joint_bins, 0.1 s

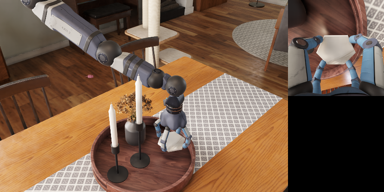R joints 2 54 29 1 -83 6, 554 -19 832, 0 0 -100, 99 -15 0, 95, tips 0 -55 147, 55 0 146, 1 55 147, -55 -1 146. Torso joints 554. Base. Camera 759 -761 1576, -33 75 -57, 92 40 0

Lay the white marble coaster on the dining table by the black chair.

128 128 128 128 128 128 136 128 128 128 128 128 128 128 128 128 128 128 128 128 128 128 128
